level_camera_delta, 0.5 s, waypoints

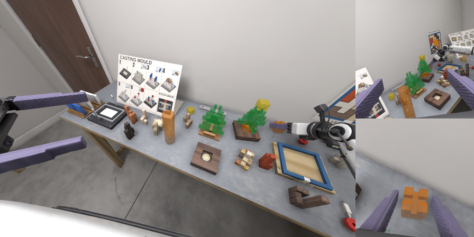R 541 482 408, 3 69 72, 100 0 -4, 66. L -205 175 173, 90 14 42, 42 5 -91, 128. Base. Camera 516, 0 72 69, 100 0 0

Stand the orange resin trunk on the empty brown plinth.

R501500500500499500460 L500500500 B500500500
